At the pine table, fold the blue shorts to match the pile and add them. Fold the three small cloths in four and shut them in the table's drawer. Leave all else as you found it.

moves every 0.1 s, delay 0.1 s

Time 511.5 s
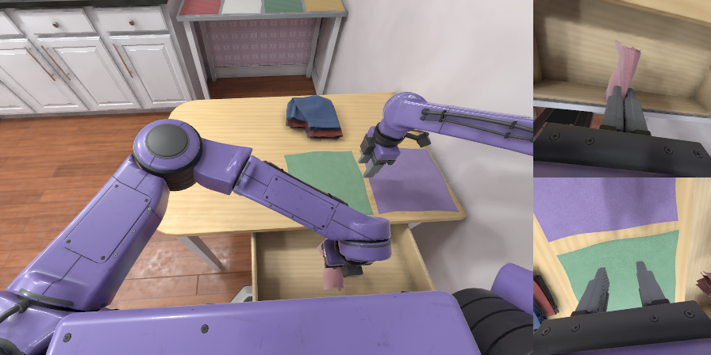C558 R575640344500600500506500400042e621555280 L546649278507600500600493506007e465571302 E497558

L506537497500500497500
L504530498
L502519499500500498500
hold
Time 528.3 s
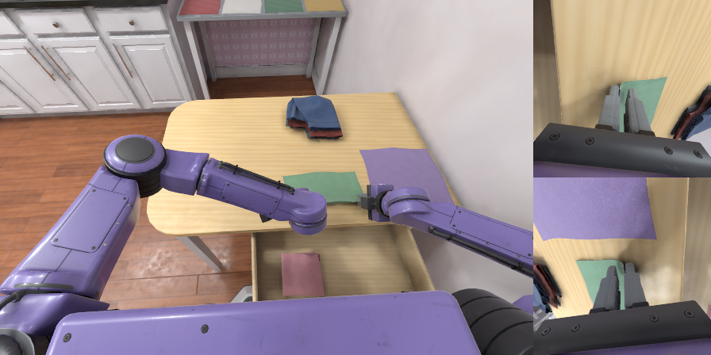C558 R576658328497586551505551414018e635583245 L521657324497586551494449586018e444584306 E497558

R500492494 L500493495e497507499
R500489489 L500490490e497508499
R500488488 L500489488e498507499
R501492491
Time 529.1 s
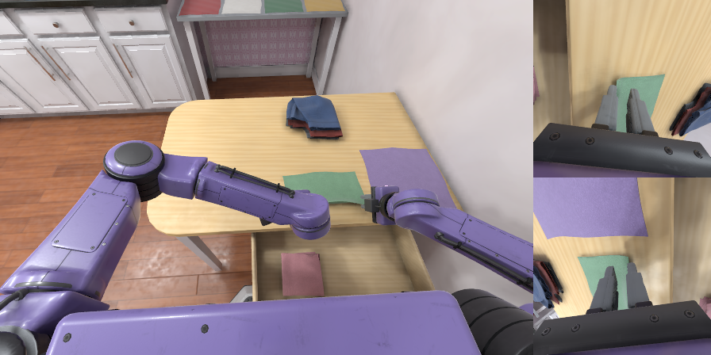C558 R576654324497586551505551414018e634588236 L521653320497586551494449586018e443587305 E497558

L500499499
R500495500e500495500 L500495500e501495500
R500488500e500487500 L500487500e501487500
R500478500e500477500 L500478500e501478500
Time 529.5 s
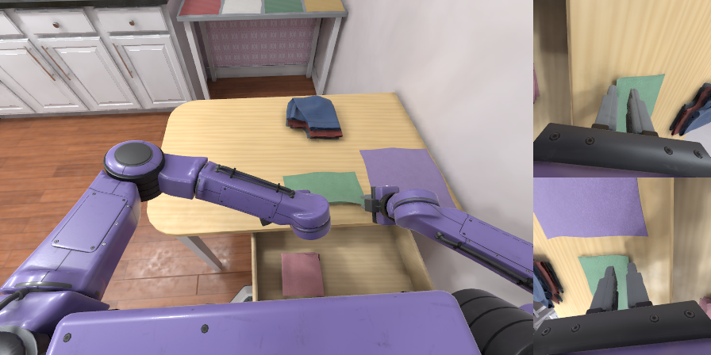C558 R576654324497586551505551414018e634588236 L521653320497586551494449586018e443587305 E497558

R500470500e500472499 L500470500e500471500
R499463500e500470497 L500464499e500466501
R499463500e500469498 L500463500e500465501
R500465500e500469498 L499465500e500467500
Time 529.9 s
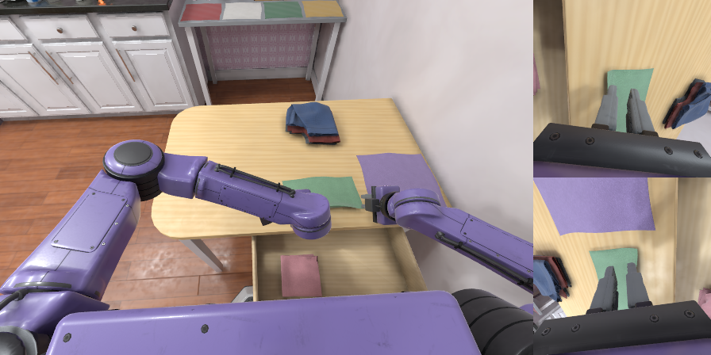C558 R576653324497586551505551414018e634589236 L522652320497586551494449586018e443588306 E497558

R500468500e500468499 L499468500e500468500
R500472500e500468500 L499472500e500470500
R500478500e501469503 L500478500e501475499
Re501479503 L500487500
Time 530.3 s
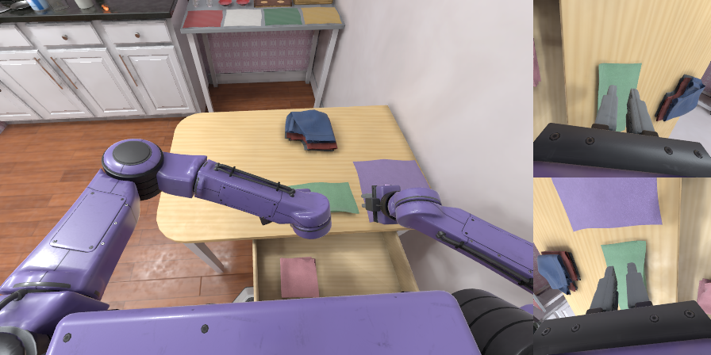C558 R576652324497586551505551414018e634589236 L521652320497586551494449586018e442587306 E497558

hold
hold
hold
R499499500499498499503 L500499495499503502500
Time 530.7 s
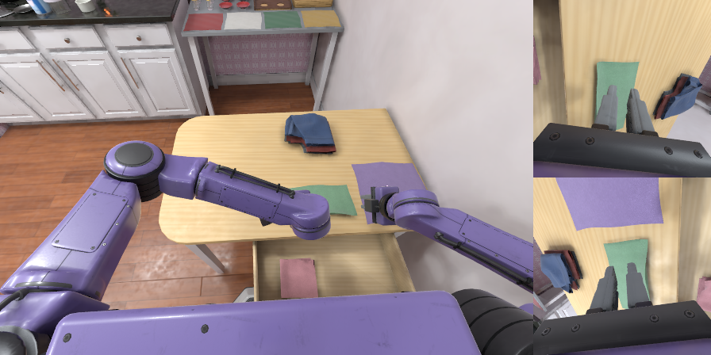C558 R576654324497586551505551414018e634588237 L521654320497586551494449586018e443587305 E497558

R498499501498495498506 L499500489498507503505e498505499
R497500502497491496500 L499501482495513505500e494507499
R496500503495488494504 L498502476493517507503e493511498
R494501504494486493500 L498502474492519508500e495507499
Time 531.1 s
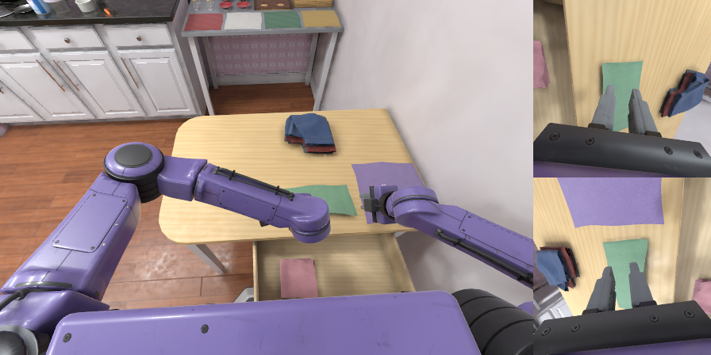C558 R576654324496587549511549414028e635586238 L521654317498587549503451587026e442588305 E497558

R494501504493485493504 L498503472492520508503
R493502505493484493500 L499504472492520508500
R493501505493485493504 L500504473492521509503
R492501505494485493500 L500504473491521509500
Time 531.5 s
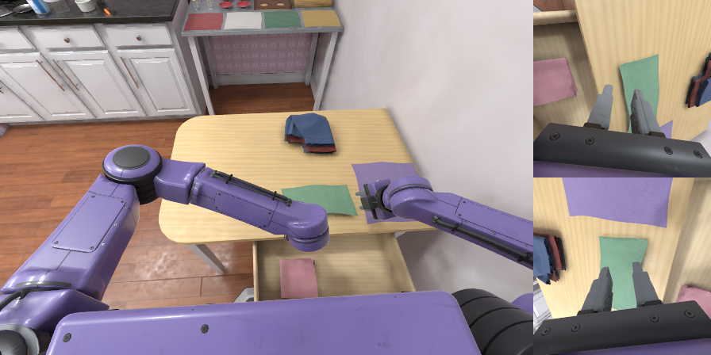C558 R574654326496591542529541414036e635581247 L521654308500591541527460588032e441589305 E497558

R491501505494485493504 L500504474491521509503
R491502506493484493500 L500505476491520509500
R490502506493484493504 L501505477492520508503
R490502506493483494500 L502506478492520507500
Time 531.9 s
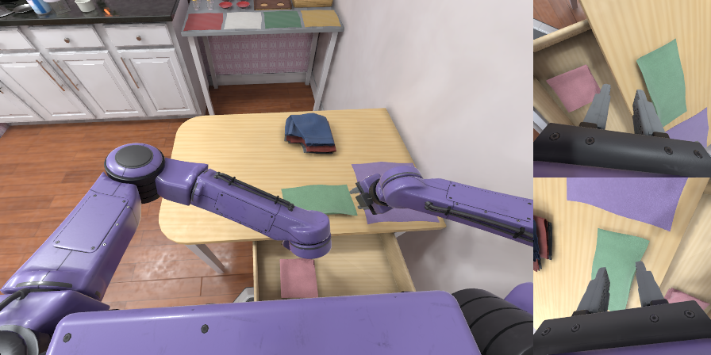C558 R571655327497594535547532418044e634574257 L521656300499595532550472582038e442588305 E497558

R489503506493481495505 L503506479492520505503
R488503507492479495500 L504507479492520504500
R486503507492478496505 L505507480492520503503
R485503508492478496500 L505509481492520502500
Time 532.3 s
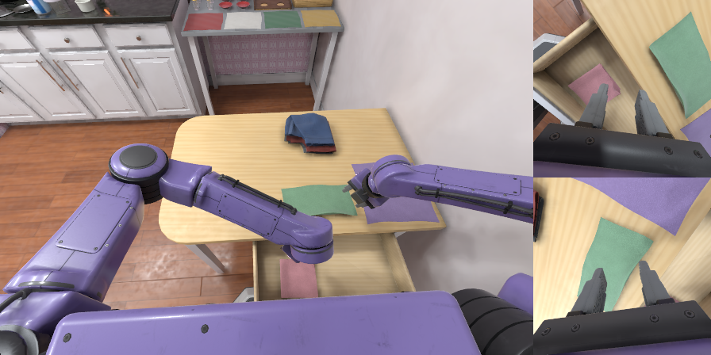C558 R567656329496596526565522427054e630567268 L522658293500597524568483571044e444588305 E497558

R484504508492478496505 L505510482492519502503
R483505508492478496500 L506511482492519502500
R482505508492478496504e478490532 L506512482492519502503
R482506508492478496500e479496530 L506514483492520502500
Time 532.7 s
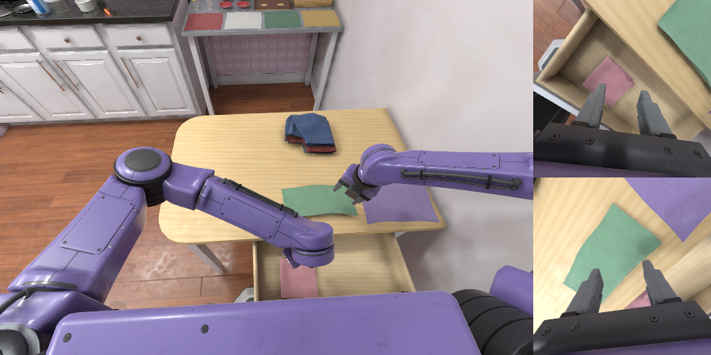C558 R562657332496599517582513444063e624561278 L524661287501599515582490556050e445590305 E497558

R482506508492478497505e477497529 L506515483492520502503
R482507507492478497500e476499528 L506517485492520503500
R482508507492478497504e476500527 L506518485492519503503
R482509506493478497500e478503524 L506521487493519502500
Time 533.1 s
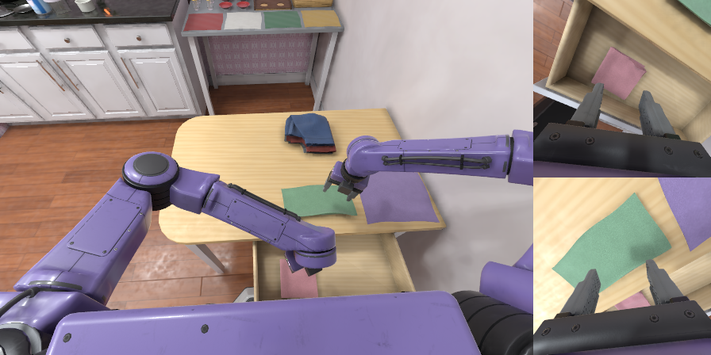C558 R557660334497600507593505464072e617560288 L526666282501600506593497537056e447593304 E497558

R482511506495478497503 L506525488495518501503
R483516506497477498500 L506533490497518501500
R483519506498477499500 L506539491498516500500
R486520505499480500500 L505540493499514500500
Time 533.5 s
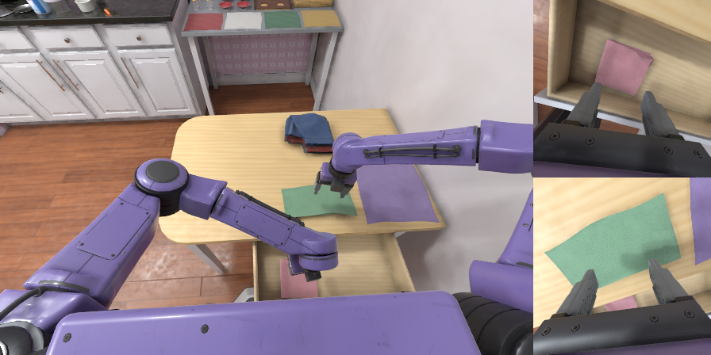C558 R551664336500600501599500488075e610561296 L528675279500600501598500518059e451596302 E497558

R488517504500484500500 L505535495500511500500
R493511502 L503522497
hold
hold
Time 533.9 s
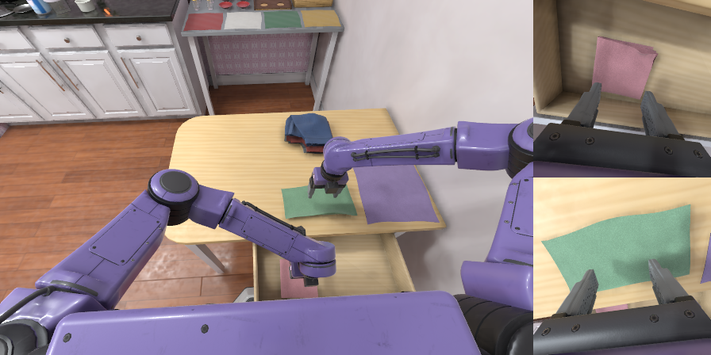C558 R547669337500600500600500505075e605565300 L530685277499600500600501506059e454602300 E497558

L500501500
hold
hold
R500502500 L500505500
R500505500 L500512499
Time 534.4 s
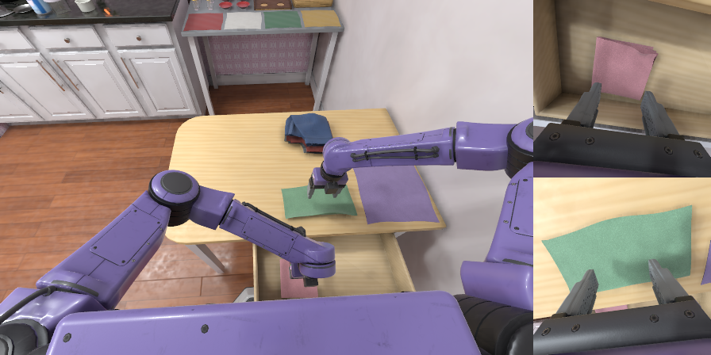C558 R547669337500600500600500506075e605565300 L530686277500600500600500506059e454602300 E497558

R500509501 L500521499
R500513501500499500500 L500528499
R500515501 L500533499
R500515501 L499536499
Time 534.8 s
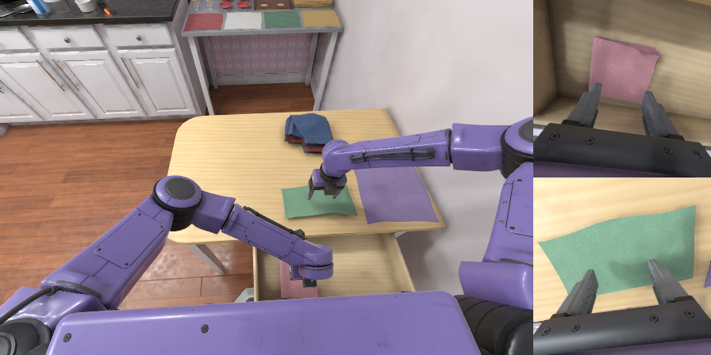C558 R547672337500600500600500506075e604566301 L530692277499600500600501506059e455605298 E497558

R500515501 L500536500
R500515501e497511503 L500535499
R500513501 L500530499
R500511501 L500525499
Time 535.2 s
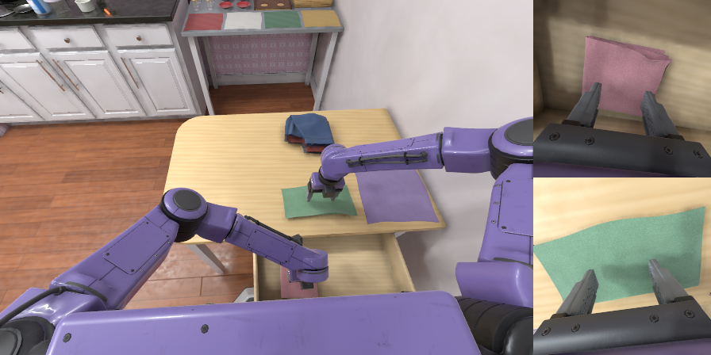C558 R547677338500600500600500506075e603568302 L530704277499600500600501506059e457611294 E497558

R500511500 L500519500
R500512500 L500516500
R500512500 L499513500
R500510500 L499510500
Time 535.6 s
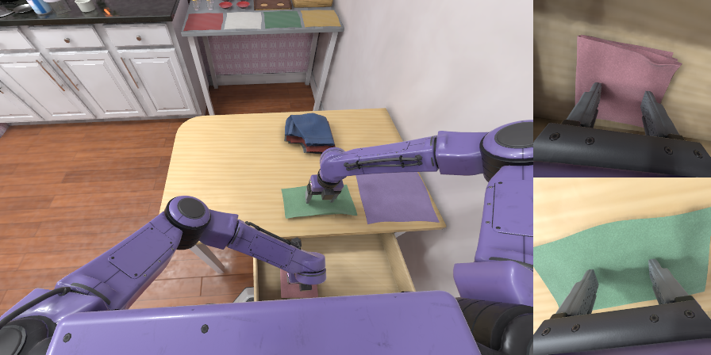C558 R547681338500600500600500506075e602571303 L530710277499600500600501506059e458615292 E497558

L500506500
hold
hold
hold
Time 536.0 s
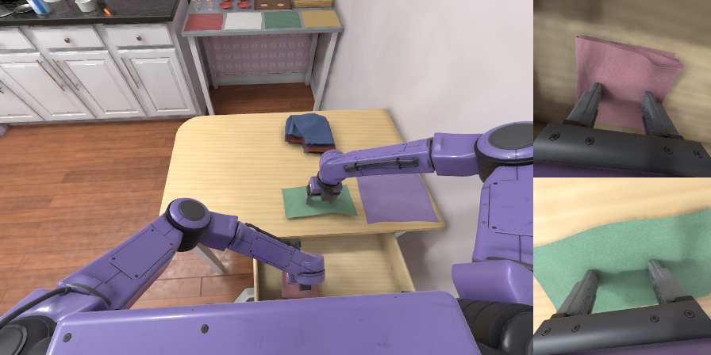C558 R547682338500600501600500506075e601572304 L530711277500600501600500506059e458616291 E497558

R501501500500500500490 L499503500
R500501500500500500490 L499501500
R500501500500500500490 L497501500
R501501500500500500490 L495501500
R501501500500500500490 L490501500
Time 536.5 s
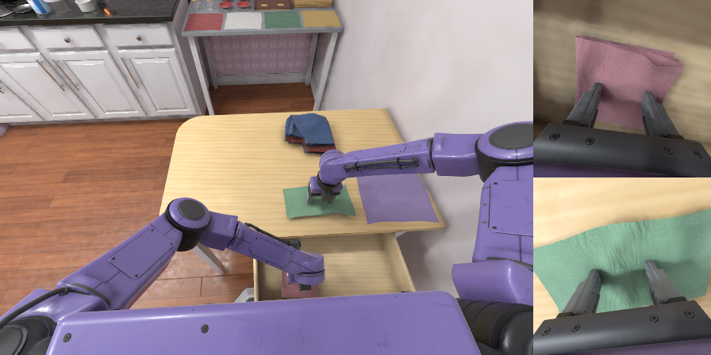C558 R547682338500600501600500506064e601572304 L530711277500600501600500506059e458616291 E497558

R501501500500500500490 L485501500
R500501500500500500490 L480501501
R500501500500500500490 L477501501
R500501500499500500490 L475502501
